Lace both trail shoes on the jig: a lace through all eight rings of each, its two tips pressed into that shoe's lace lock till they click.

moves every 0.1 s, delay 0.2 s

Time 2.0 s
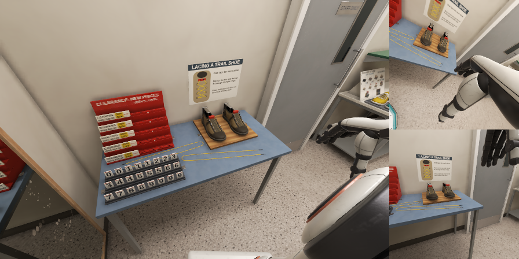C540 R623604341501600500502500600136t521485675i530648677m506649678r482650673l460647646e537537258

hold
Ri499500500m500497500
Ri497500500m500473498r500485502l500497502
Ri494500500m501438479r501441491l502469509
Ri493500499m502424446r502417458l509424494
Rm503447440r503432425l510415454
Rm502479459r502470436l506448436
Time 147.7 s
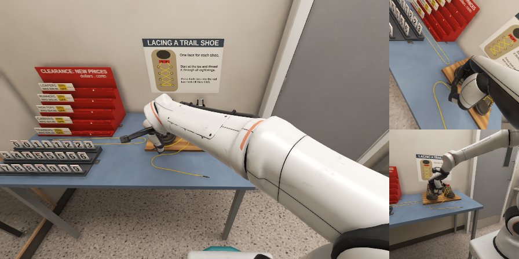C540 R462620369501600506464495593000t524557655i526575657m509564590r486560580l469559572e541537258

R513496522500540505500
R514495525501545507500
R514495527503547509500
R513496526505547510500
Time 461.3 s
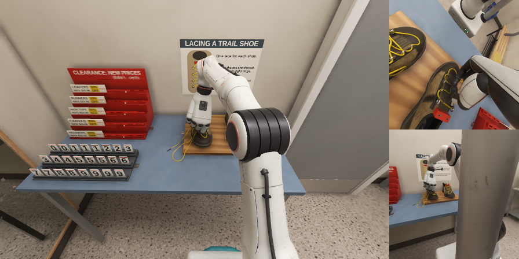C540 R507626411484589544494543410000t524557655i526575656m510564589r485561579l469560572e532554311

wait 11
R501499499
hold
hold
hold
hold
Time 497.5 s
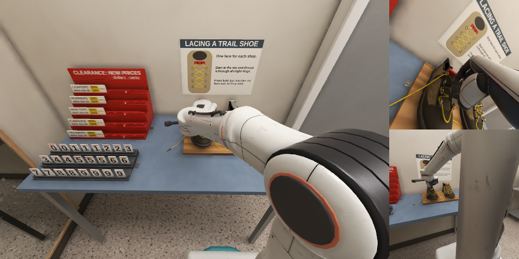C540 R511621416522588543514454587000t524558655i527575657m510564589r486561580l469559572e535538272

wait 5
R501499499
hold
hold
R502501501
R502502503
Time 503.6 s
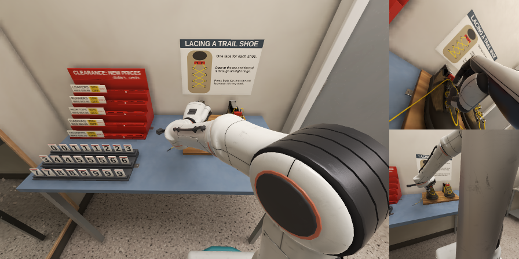C540 R503620416529572562515432572003t524549655i525585657m509562605r486557594l470555585e529539277

R499512507506501499500
R502507505
R502502501m499500500
Ri501500500
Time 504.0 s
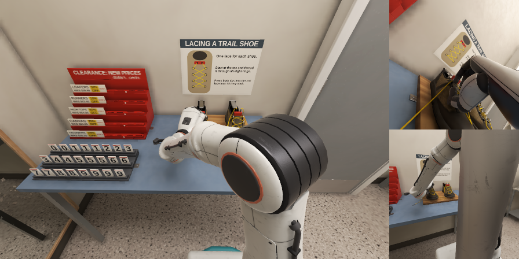C540 R501624419532564570515423563003t524549654i525585657m509562605r486557594l470555585e524542284

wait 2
Rt500504501i500495500
R502500501
Rt500504500i500494499
Rt500504500i501494500
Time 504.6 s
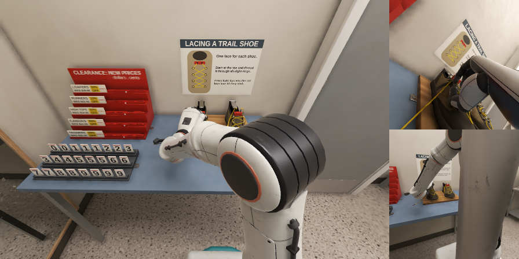C540 R501624419532564570515424563000t525551655i526583657m508562605r486557594l470555585e524542285

Ri501494500
Rt499504500i500495500m501500500
Rt499504500i500494499
Rt499504499i500494498
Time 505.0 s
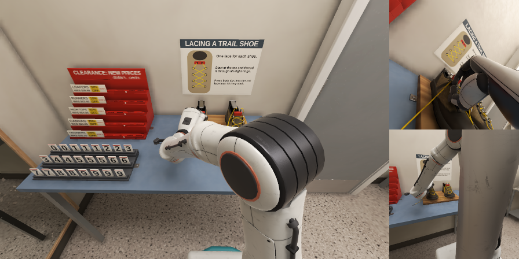C540 R501624419532564570515424563000t525556655i527576657m508561605r486557594l470555585e524542285

Rt500500499i500499499
Rt501504497i501496497m500501499r500500499l500500499
Ri501495497m500501497r500500496l500501497
R501499499m500500495l501500496
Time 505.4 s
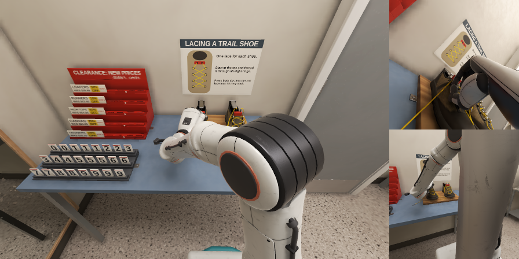C540 R501624419532563570515423563000t524557655i527574657m509561605r486557594l470555585e524542285

R500499499m500500495r500500496l501501496
R494499501m500500495r500500496l501501496
R488500504m500500496r500500496
R485500505m500500496r500501496l500501497
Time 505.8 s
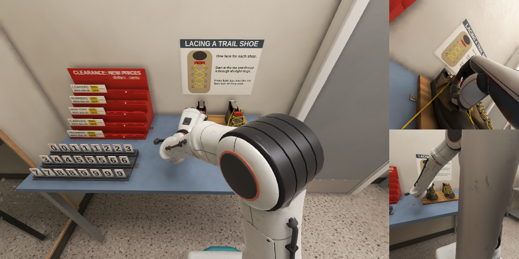C540 R501624419532564570515423563000t524557655i527574657m509562599r486557589l470556580e523543285

R486499504m500500496r500501497l500501497
R493499501m500501497r499501497
R499499500m500501498r499502498l500501498
hold
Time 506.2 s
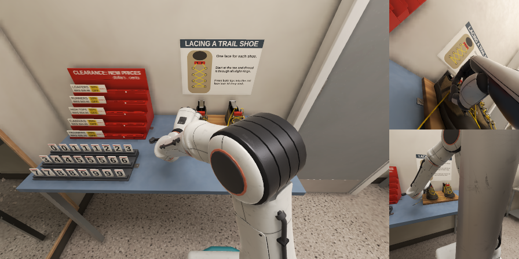C540 R495624421532563570515423563000t524557655i527574657m509562594r486558584l470558576e520544288

hold
R499497493492491499500
R497496488485482498500
R497493485483480499500
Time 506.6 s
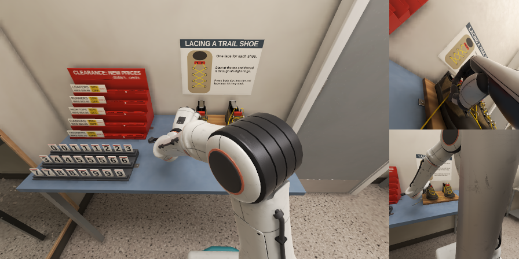C540 R494625420530566569510426567000t524557655i527574657m509563593r486559583l469559575e523543285

R496496487484482499500m500500501l501499501
R496495488485483499500m500499502r500500501
R496496488485483499500r500500502l501499502
R496495489486484499500m500499502
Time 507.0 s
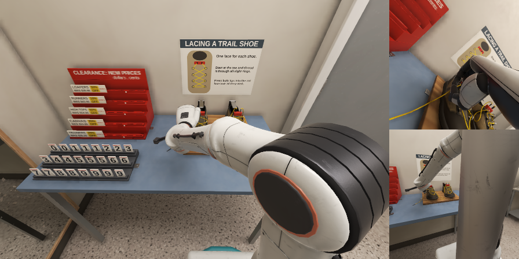C540 R491624415515581557488444582000t524557655i527574657m509563594r486559583l470558575e533538272

R497496493490489500500m500500502r500500502l500499502
R499496496495494501500m500500502
R499498497496496500500
R500498497496496500500
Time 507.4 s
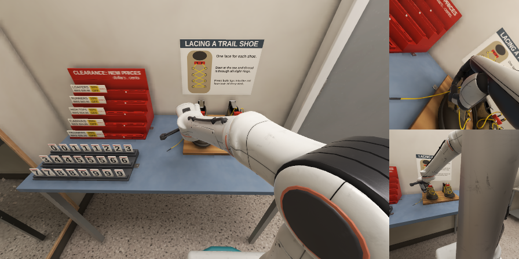C540 R490624411508588546472457586000t524557655i527574657m510562596r486559586l469557578e536538268

R500499497497496500500m500501499r500500499l501501499
R500498497497496500500m500501498r500501498l501501498
R500499497496496500500m500501497r500501497
R500499497496496500500l500501498
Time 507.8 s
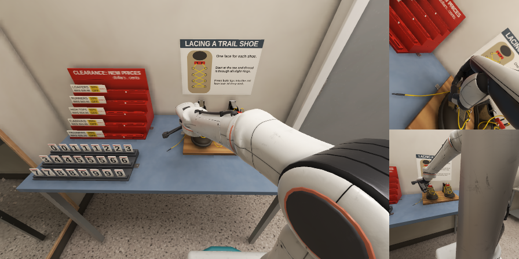C540 R489623410506591542467462586000t524557655i527574657m510563595r486559585l470557577e537537267

R499498497497496500500
R500498497497497500500
R500500497497497500500m499500499r500500499
R499500497497496500500
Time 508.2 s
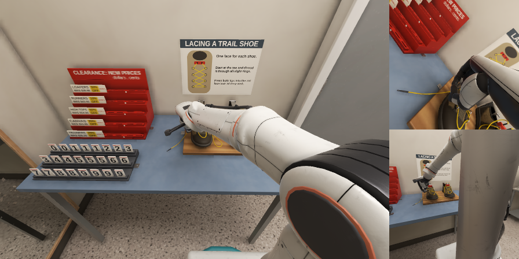C540 R489623409504593538462467586000t524557655i527574657m510563593r486560583l469558575e537537267

R499499497497496500500
R499498498496496500500
R498498498496496500500
R498499497497496500500
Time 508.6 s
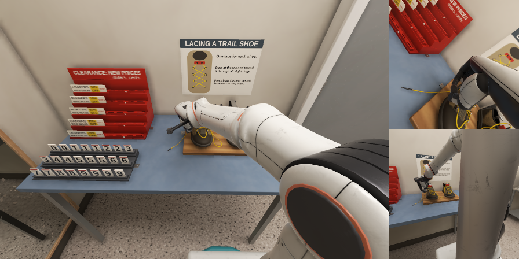C540 R488623408503594533457471586000t524557655i527574657m509563592r486560582l469558575e537537268

R499498496497496499500
R499498496496495500500
R498500494494492500500
R497500490491488499500
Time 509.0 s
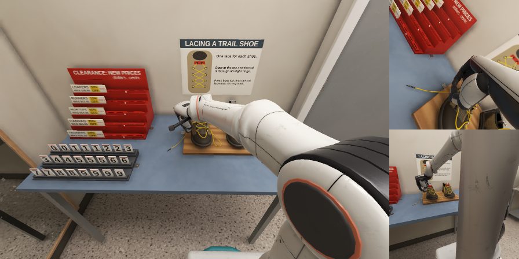C540 R487623406502596528451476584000t524557655i527574657m509563592r486560582l469558575e537538269

R495500487489485498500m500500501r500500501
R495501484489484499500m500500502l501499501
R496506478491484499500m500499503r500499502l501499502
R497511470493483499500r500499502l501499502
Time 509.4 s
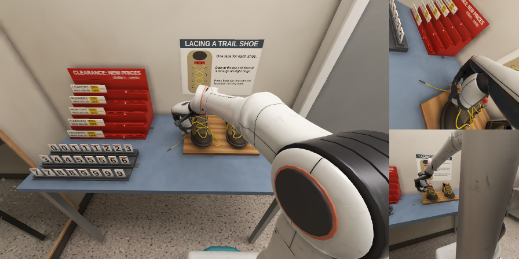C540 R485624400500599514434490575000t524557655i527574657m509563593r486560583l469558575e537538273

R498515463496483499500m500500502r500499502l501500502
R499518458498483499500m500500502
R499520457499483499500r499500501l500500501
R498521456498484499500
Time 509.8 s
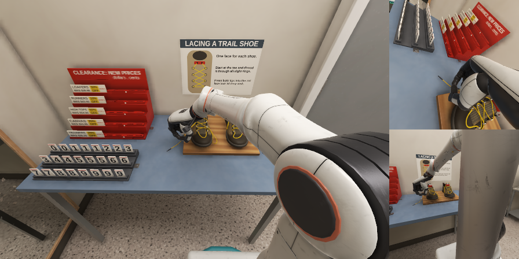C540 R484630385500600509417495556000t524557655i527574657m509562596r486558586l470557578e538538269

R497519459497487499500
R495519460496490499500
R492518464495495500500
R491517469494498500500m500500501
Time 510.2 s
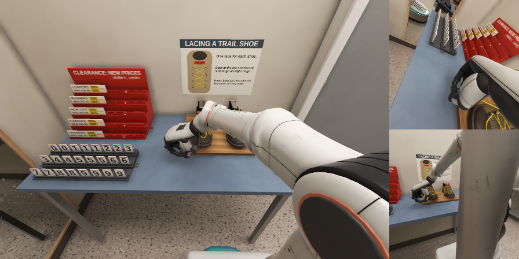C540 R482639367500600507407498538000t524557655i527574657m509562596r485558586l469557578e539537263

R494515479495499500500
R498514490497500500500
R501515501498500500500
R503514506m500501499r500500499l501500499
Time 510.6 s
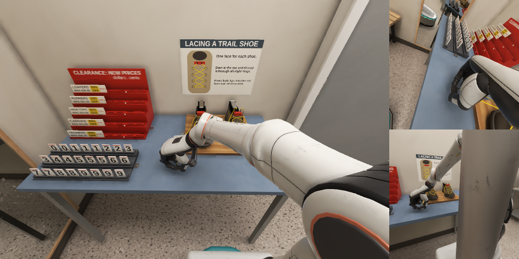C540 R479646358500600501407500536000t524557655i527574657m509562597r485558586l469557578e540537261

R503507505m500501497r500501498l501500498
Rr500501497
Rr500501498
Rr500501500
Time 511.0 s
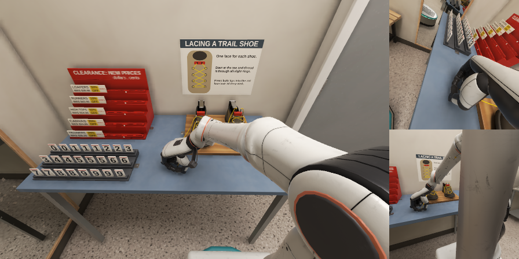C540 R479650359500600500407500536000t525557654i527573657m509563594r486559584l470557576e538537265

Rm500500501r500500501l500500501
Rm500500502r500500502
Rr500499502l501500502
Rt500503499i500498499r500500501l501500501
Rt500501500i500499500m500500499r500500499l500500499
Rt500499500i500501500
Rt500498500i500502500
Rt500497500i500503500
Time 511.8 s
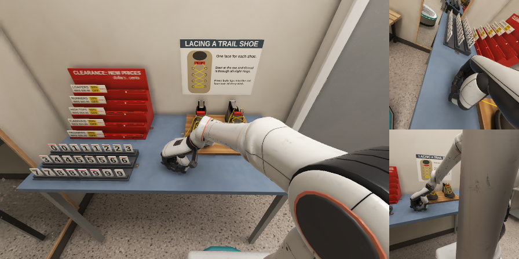C540 R479650359500600500407500536000t524557655i527574657m509562595r486559585l469557577e538537265

Rt500497500i499504501
Rt500493500i498511501m500500503r500500502l501500502
Ri498513501m500499506r500498504
Rt500496500i498512500m500499507r500497505l500500502
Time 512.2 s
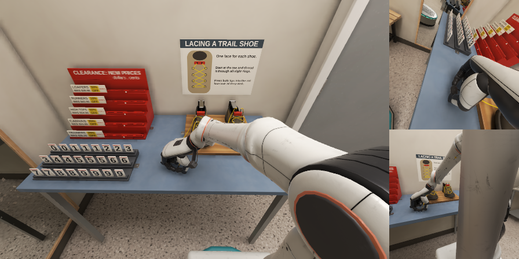C540 R479650359500600500407500536000t524553655i527576656m509562595r486559585l469557577e538537265

Rt500499500i499508500m500499505r500498504l500500502
R501498501m499500503r500500503l500500502
R503494506i499501501m499501503r500500503l500500502
R505491512i500497501r500500502l500500502
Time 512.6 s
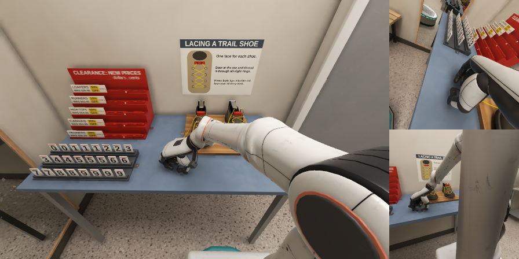C540 R479650359500600500407500536006t524548655i525590656m509561603r486556590l469557580e538537265

R508491519i500495500r500501502l500500502
R508494519i501495500m500500501l501500502
R506497511
Rl501499501
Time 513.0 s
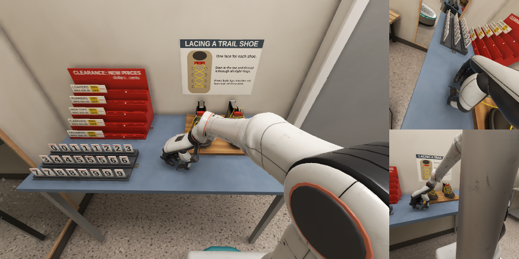C540 R482646366500600500407500536005t524548655i525588657m509562604r486557593l469557582e538538269

Rl500499501
Rl500499501
R500500500
hold
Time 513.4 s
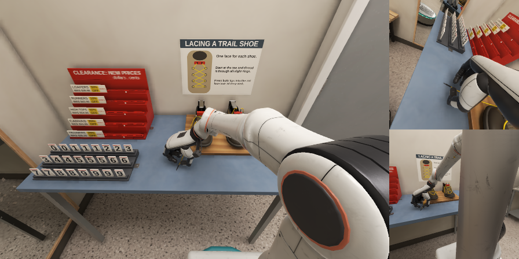C540 R483646367500600500407500536004t524548655i525586657m509561605r486557594l469556584e538538270

hold
hold
hold
hold
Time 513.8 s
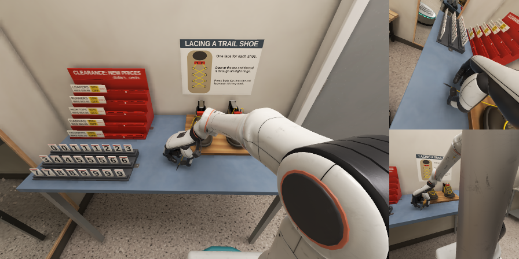C540 R483646367500600500407500536004t524548655i525586657m509561605r486557594l469556584e538538270

hold
hold
hold
hold
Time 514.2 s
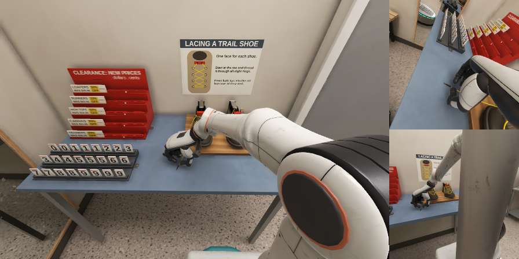C540 R483646367500600500407500536004t524548655i525586657m509561605r486557594l469556584e538538270

hold
hold
hold
hold
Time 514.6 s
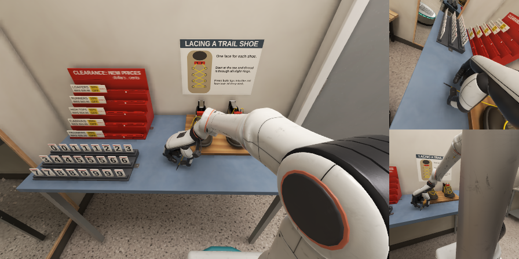C540 R483646367500600500407500536004t524548655i525586657m509561605r486557594l469556584e538538270

hold
hold
hold
hold
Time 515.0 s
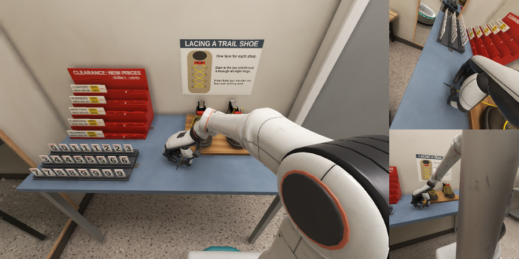C540 R483646367500600500407500536004t524548655i525586657m509561605r486557594l469556584e538538270

hold
hold
hold
R499501498500496500500
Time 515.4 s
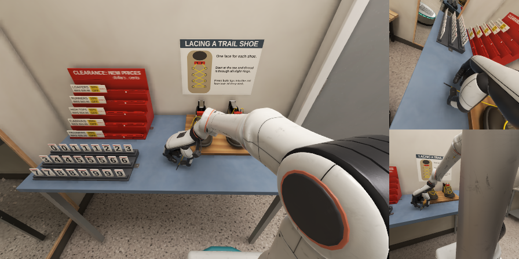C540 R483646367500600500407500536004t524548655i525586657m509561605r486557594l469556584e538538270

R498505496500492500500
R499508497500493501500
R500509499
R501506500500500500500
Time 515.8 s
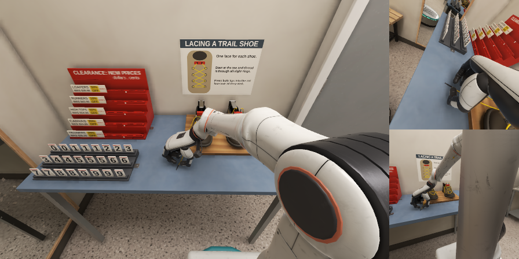C540 R482648366500600500404500529004t524548655i525586657m509561605r486557594l469556584e537538272

hold
hold
Ri499499501
hold
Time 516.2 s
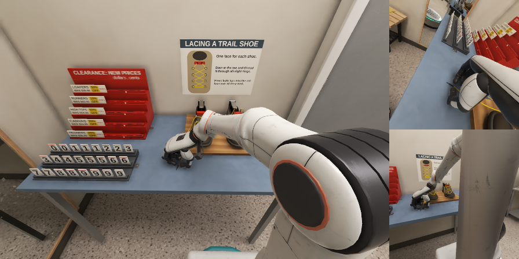C540 R482650367500600500404500528003t524548655i526585656m509561605r486557594l469556584e537538273

hold
hold
hold
hold
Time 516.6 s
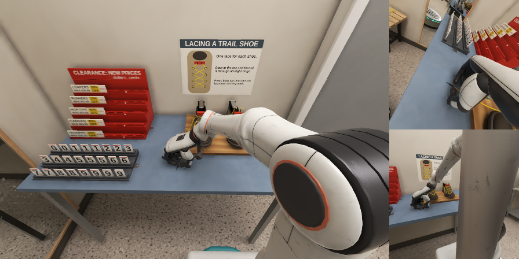C540 R482650366500600500404500528003t524548655i525585656m509561605r486557594l469556584e537538273

hold
Ri499500501
hold
hold
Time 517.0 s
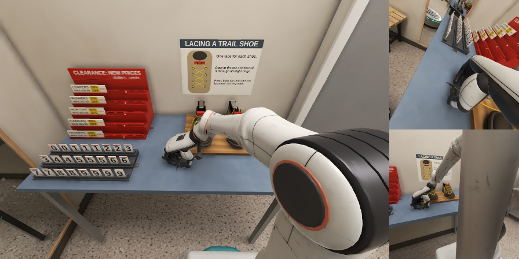C540 R482650366500600500404500528003t524548655i525585656m509561605r486557594l469556584e537538273

Ri500500501
hold
Rt500503500i501497501
Rt500505500i501495500
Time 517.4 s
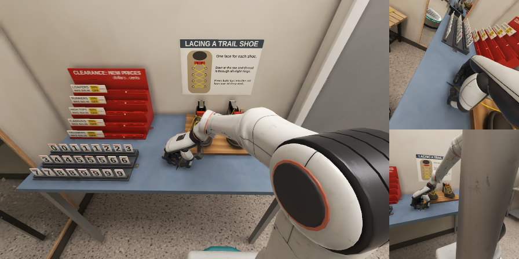C540 R482650366500600500404500528003t524548655i525585656m509561605r486557594l469556584e537538273

hold
Rt500504500i500496500
Rt500503500i500496501
R501501499t500503500
